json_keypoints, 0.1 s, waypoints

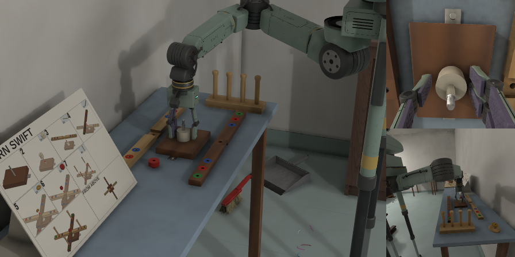R 650 199 47, 0 0 -100, 100 7 0, 55. Base. Camera -57 1765 898, 36 -82 -44, -92 -39 -1
{"arm": {"points": [650.1, 199.0, 166.8, 612.7, 196.3, 46.8, 687.1, 201.7, 46.7]}, "base": [0.0, 0.0, 0.000]}

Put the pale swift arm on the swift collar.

{"arm": {"points": [660.8, 197.8, 229.7, 623.4, 195.2, 109.8, 697.7, 200.5, 109.7]}, "base": [-0.1, 0.4, 0.000]}
